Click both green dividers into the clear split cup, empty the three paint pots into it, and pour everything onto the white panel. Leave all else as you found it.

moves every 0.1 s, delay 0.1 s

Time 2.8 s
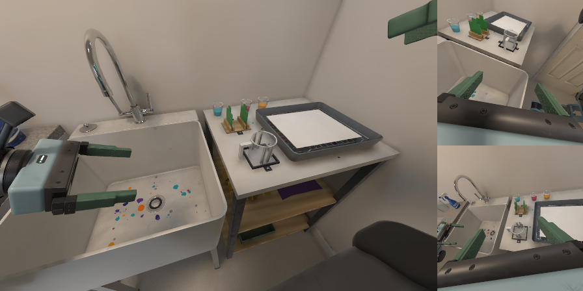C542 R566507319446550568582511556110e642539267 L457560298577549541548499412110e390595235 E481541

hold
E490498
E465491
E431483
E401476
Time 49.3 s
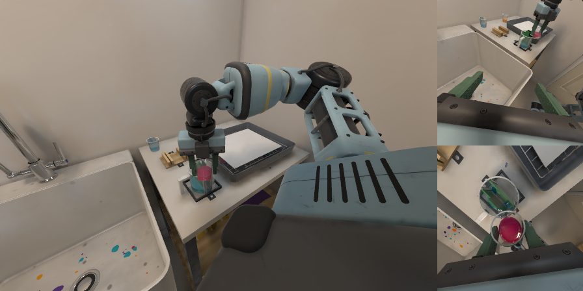C532 R489576333500600504599500511049e564520351 L424564255534549580592499462110e411598164 E442532

hold
hold
hold
hold
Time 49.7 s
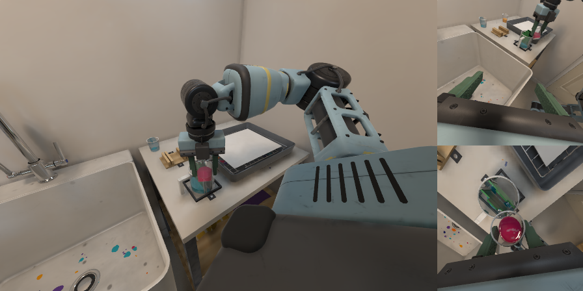C532 R489576333500600503599500511049e564520351 L424564255534549580592499462110e411598164 E442532

hold
hold
hold
hold
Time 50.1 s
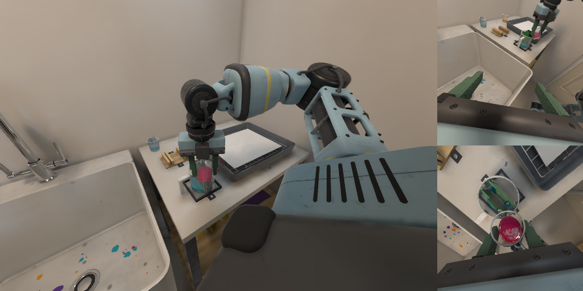C532 R489576333500600503599500511049e564520351 L424564255534549580592499462110e411598164 E442532

hold
R500500500497500499500
R500499499492500499500
R500499499488500499500
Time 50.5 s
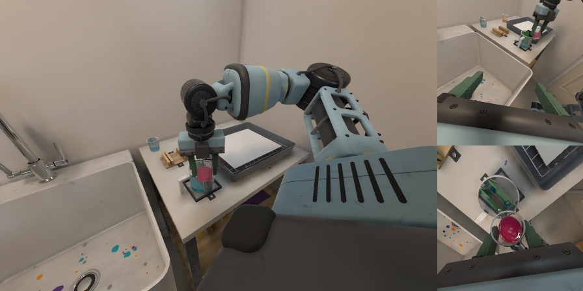C532 R489576332501600498599499511049e564521351 L424564255534549580592499462110e411598164 E442532

R500499499486500499500
R500499498485500498500
R500499498485500498500
R500498499485500499500
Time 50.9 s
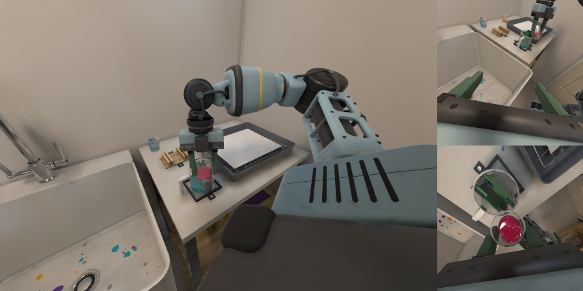C532 R489576332503598479599499512049e564523352 L424564255534549580592499462110e411598164 E442532

R500497500486500499500
R500496500487500499500
R500496500487500499500
R500496500487500498500
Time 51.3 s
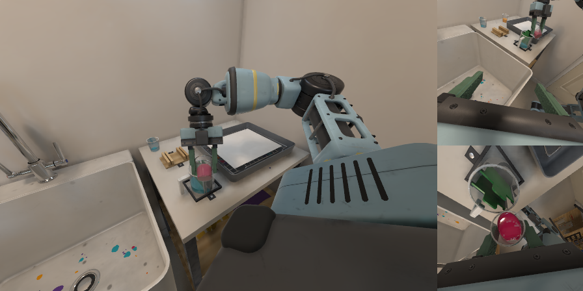C532 R489574332505590457599500512049e564526353 L424564255534549580592499462110e411598164 E442532

R500496501487500498500
R500495501487500499500
R499495501488500499500
R499496501488500498500
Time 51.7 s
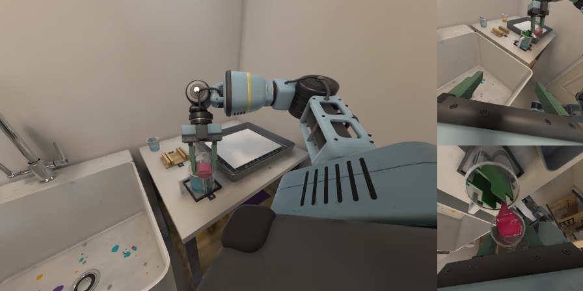C532 R489572332507580441599500512049e562527353 L424564255534549580592499462110e411598164 E442532

R500496501487500498500
R500496502486501499500
R500495502486501499500
R500495503486500498500e493508503
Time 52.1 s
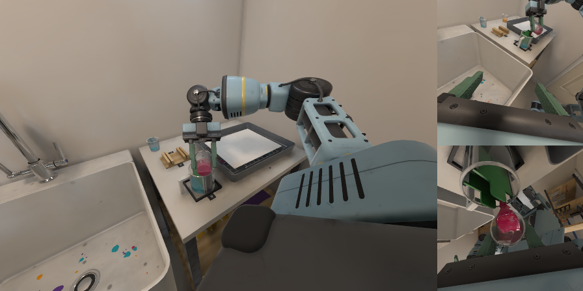C532 R489571333508567426599500511049e559529354 L424564255534549580592499462110e411598164 E442532

R499495503485500498500
R499496503484500498500
R499495503484500499500
R500495504483500499500
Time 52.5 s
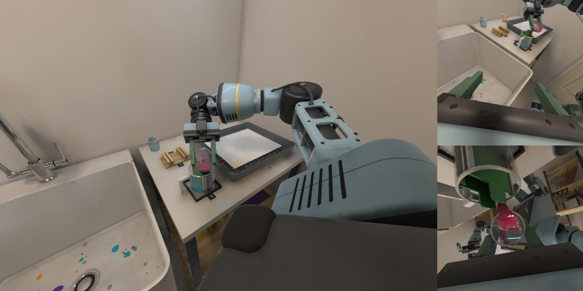C532 R489568334510548413599500512049e555532356 L424564255534549580592499462110e411598164 E442532

R500495504484500498500
R500497504486500498500
R499498503490500499500
hold
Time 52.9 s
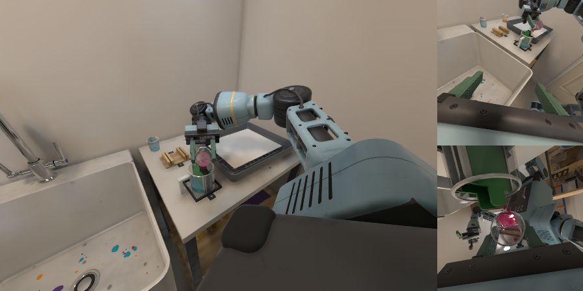C532 R489567336511529405599500512049e551535356 L424564255534549580592499462110e411598164 E442532

R500499500
hold
hold
hold
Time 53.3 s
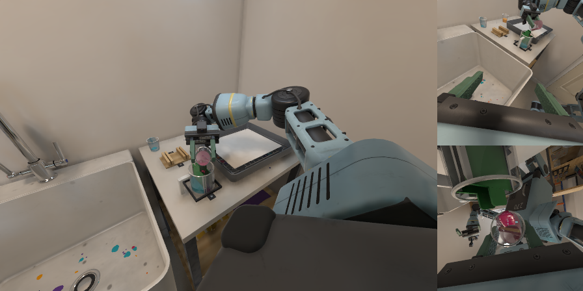C532 R489567336511528405599500512049e551535357 L424564255534549580592499462110e411598164 E442532

hold
hold
hold
hold
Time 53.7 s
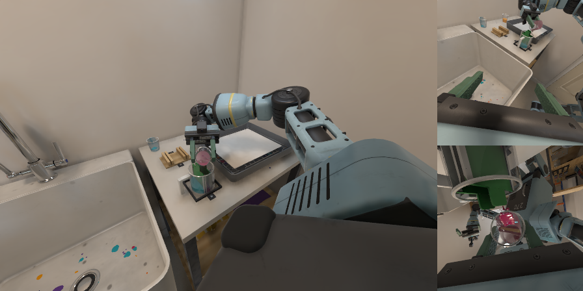C532 R489567336511528405599500512049e551535357 L424564255534549580592499462110e411598164 E442532

hold
hold
hold
hold
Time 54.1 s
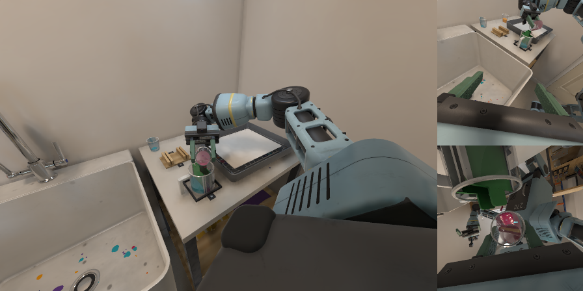C532 R489567336511528405599500512049e551535357 L424564255534549580592499462110e411598164 E442532

hold
hold
hold
hold
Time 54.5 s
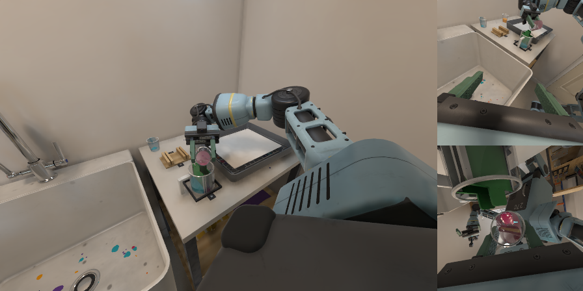C532 R489567336511528405599500512049e551535357 L424564255534549580592499462110e411598164 E442532

hold
hold
hold
hold
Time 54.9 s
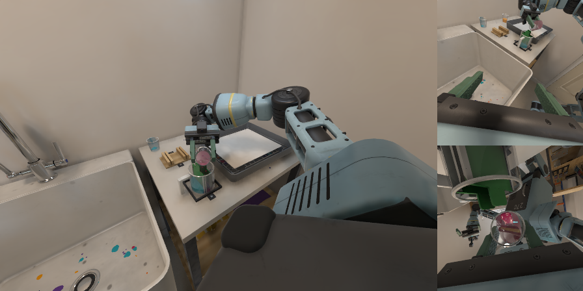C532 R489567336511528405599500512049e551535357 L424564255534549580592499462110e411598164 E442532

hold
hold
hold
hold
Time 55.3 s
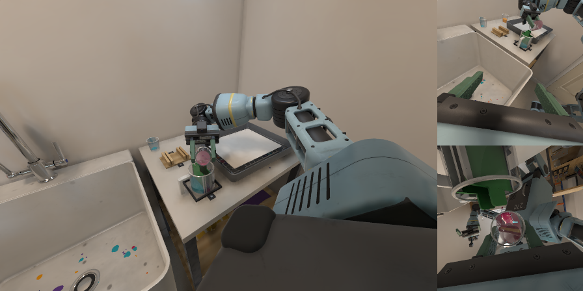C532 R489567336511528405599500512049e551535357 L424564255534549580592499462110e411598164 E442532

hold
R500501499504500500500
R501503497508500501500
R501504495514500502500
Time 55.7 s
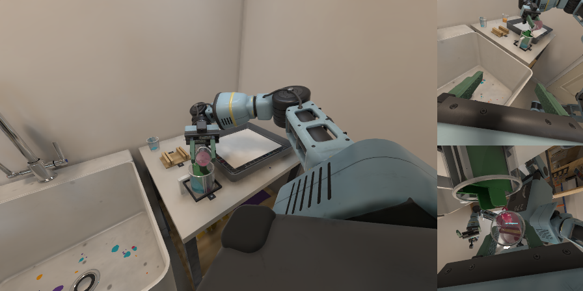C532 R489567335511534406599500512049e552534356 L424564255534549580592499462110e411598164 E442532

R501506494521500502500
R501508494527500503500
R501510494531500503500
R500510495533500503500e517491495
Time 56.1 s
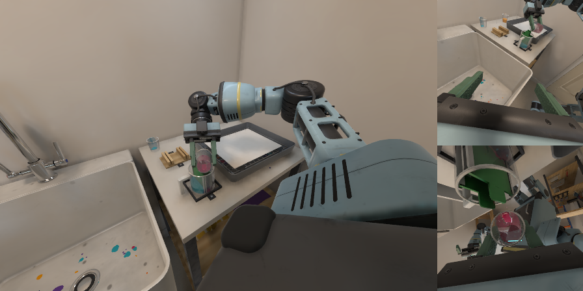C532 R489570333509561421599500512049e557530355 L424564255534549580592499462110e411598164 E442532

R500510497533500503500e514494496
R500510499533499504500e513491495
R500510500533499504500e509489495
R500507501533500503500
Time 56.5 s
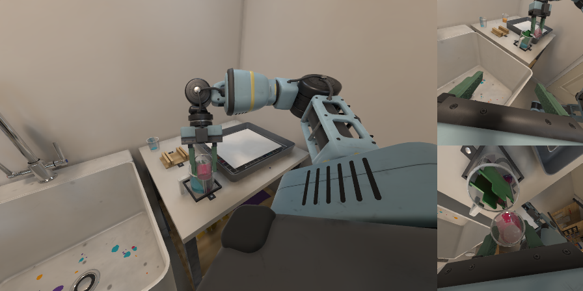C532 R489575332505592460599500512049e563527353 L424564255534549580592499462110e411598164 E442532

R500499503532500503500
R499478506525500503500
R496462512518499502500
R488470532514498502500
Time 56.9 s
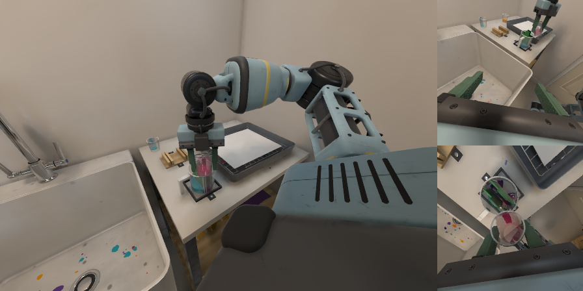C532 R488567335500600503599500512049e564517349 L424564255534549580592499462110e411598164 E442532

R480489552513497502500e489495500
R476505562513497502500e486503504
R475513563513497503500
R476516563513497503500
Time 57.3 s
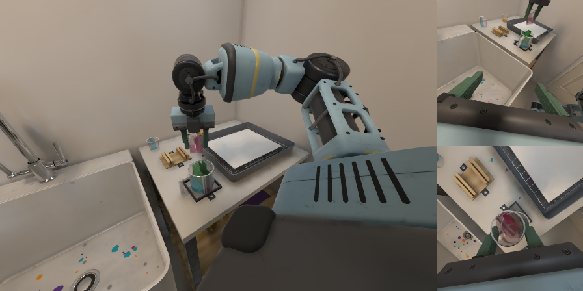C532 R479566358496597522599501516049e558516350 L424564255534549580592499462110e411598164 E442532

R476516563513497503500
R476516562514497503500
R476517563514497503500
R476516563514497503500e476509505
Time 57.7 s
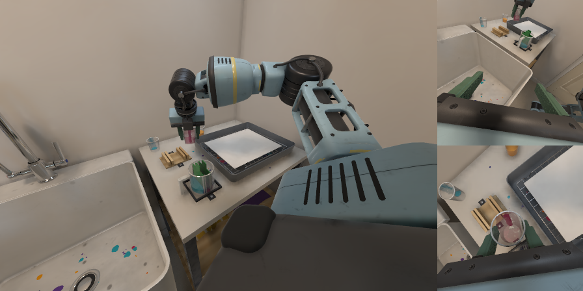C532 R469573385491591540598501520049e550517351 L424564255534549580592499462110e411598164 E442532

R476516563514497503500e473512505
R476516562513497503500
R476517562513497503500
R478518558513497503500
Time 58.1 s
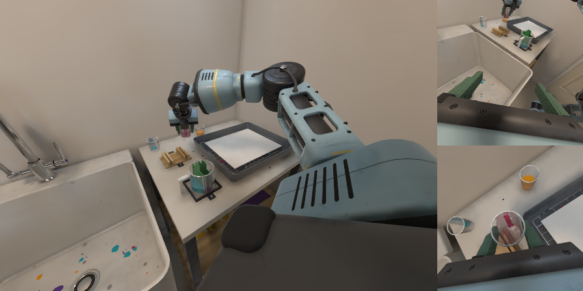C532 R458578411486582556597501524049e537522352 L424564255534549580592499462110e411598164 E442532

R481521551512497502500
R485525539509498502500
R490528527506498502500
R495529515504499501500
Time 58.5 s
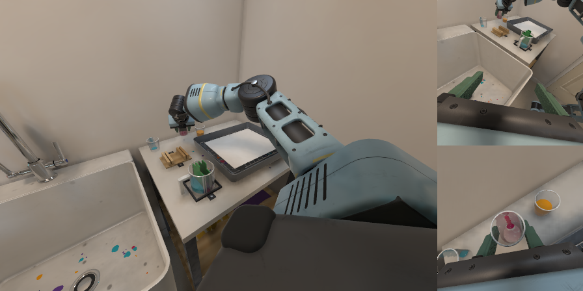C532 R451588428482573566596500527049e525530353 L424564255534549580592499462110e411598164 E442532

R499527506
R499520501
R500513500
R500507500
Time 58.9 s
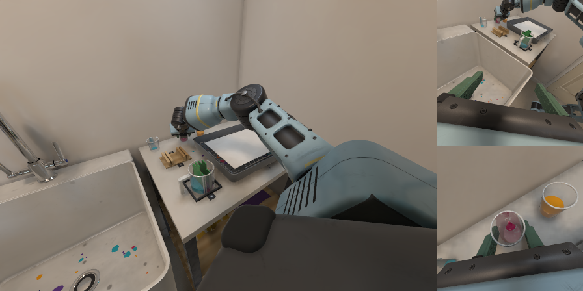C532 R451596430481572567596499527049e523534353 L424564255534549580592499462110e411598164 E442532

R500502500500500500519
hold
hold
hold
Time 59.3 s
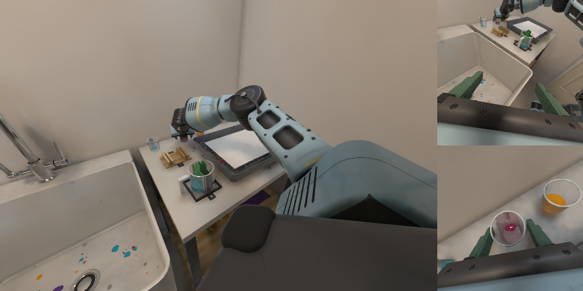C532 R451597430482572567596499527068e522534353 L424564255534549580592499462110e411598164 E442532

hold
hold
hold
hold
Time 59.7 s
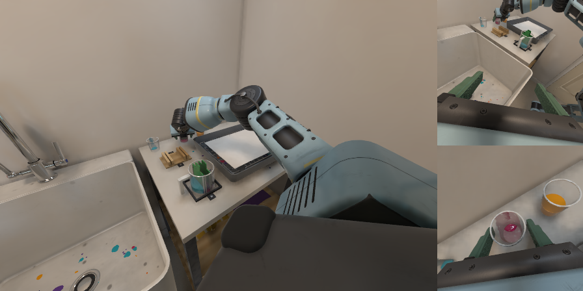C532 R451597430482572567596499527068e522534353 L424564255534549580592499462110e411598164 E442532

R501493498e505498501
R502485494e511493501
R505473490
R509465488500499500507
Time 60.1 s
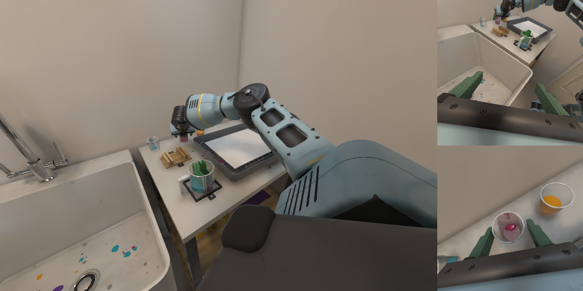C532 R451593428481572567596500527068e525533353 L424564255534549580592499462110e411598164 E442532

R520461492500497500500
R530464498500495500500
R540477508499494500500
R544492515499493500500
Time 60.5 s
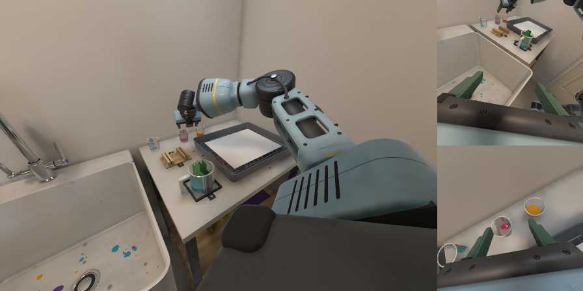C532 R461577426478572566595500532075e538525354 L424564255534549580592499462110e411598164 E442532

R538505518500494500500
R528510516500495500500
R515513512
R506513509500499500500
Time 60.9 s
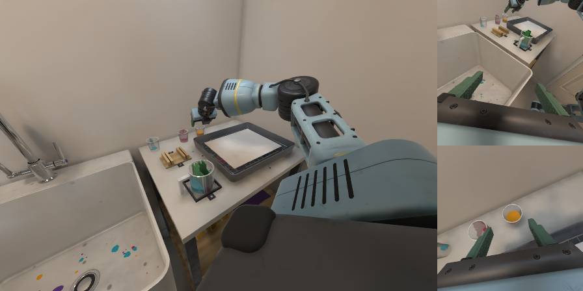C532 R476579433472572564592500540075e553528355 L424564255534549580592499462110e411598164 E442532

R500509504
hold
R500500500
hold
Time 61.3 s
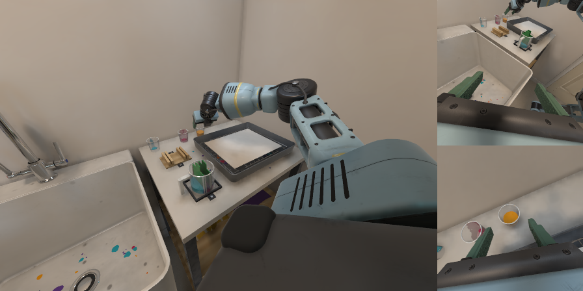C532 R476582434472572564591500540075e553530355 L424564255534549580592499462110e411598164 E442532

R500501501500500500495
R498505504
R495510508500500500492
R493515513
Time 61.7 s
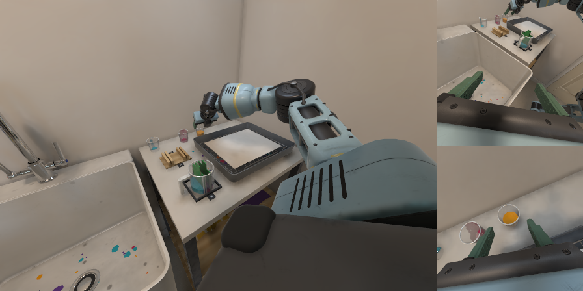C532 R476584435472572563591500540066e553530355 L424564255534549580592499462110e411598164 E442532

R492519516500500500497
R493518516
R494516514
R495512511
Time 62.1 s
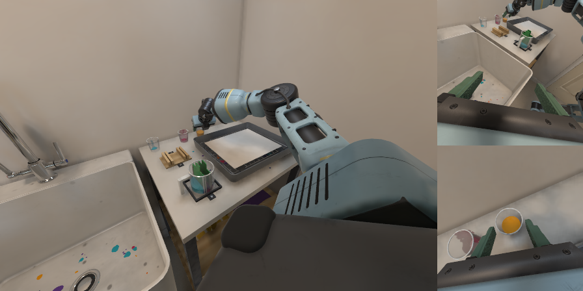C532 R473591442472572563592500540063e544533356 L424564255534549580592499462110e411598164 E442532

R497509508
R498505504
hold
R500500500
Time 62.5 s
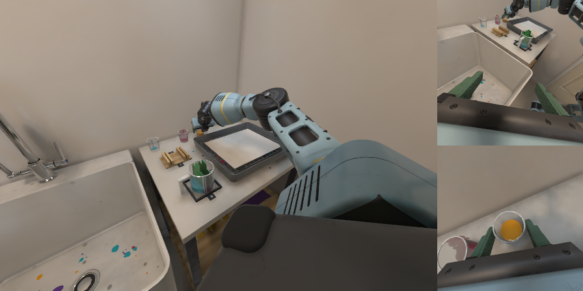C532 R471595445472572563592500540063e539536357 L424564255534549580592499462110e411598164 E442532

R500500500500500500484
hold
hold
hold
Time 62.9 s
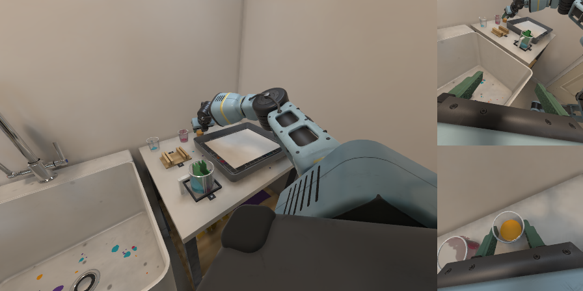C532 R471595445472572563592500540051e539536357 L424564255534549580592499462110e411598164 E442532

hold
hold
R500491500
R500481499
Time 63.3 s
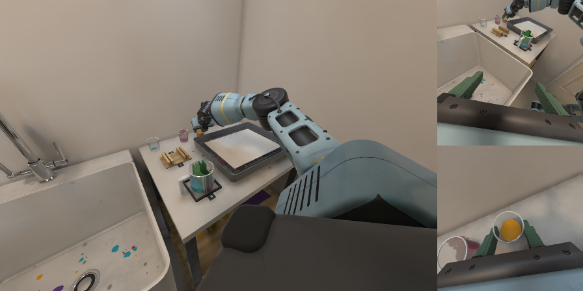C532 R471594445472572563592500540050e539536356 L424564255534549580592499462110e411598164 E442532

R502471491498501500500e513489498
R504466480496503499500
R507468468494504499500
R508475457492505499500
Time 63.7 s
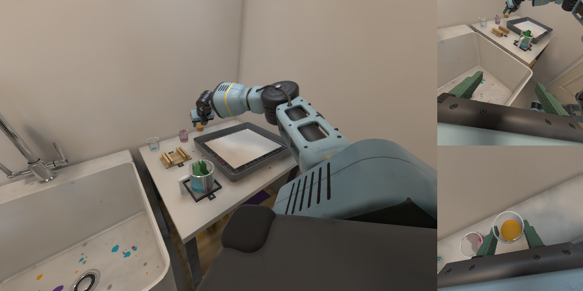C532 R473580437475575561593501537050e546529355 L424564255534549580592499462110e411598164 E442532

R510484451490506498500
R510489449489507498500
R510492448488507498500
R510492447488507498500e516496497
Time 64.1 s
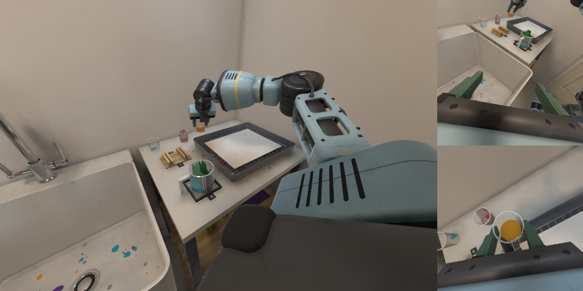C532 R477575416482584551596504528050e556524353 L424564255534549580592499462110e411598164 E442532

R510491447489507497500
R510491447489507497500
R509491446489506498500
R510492446488506498500
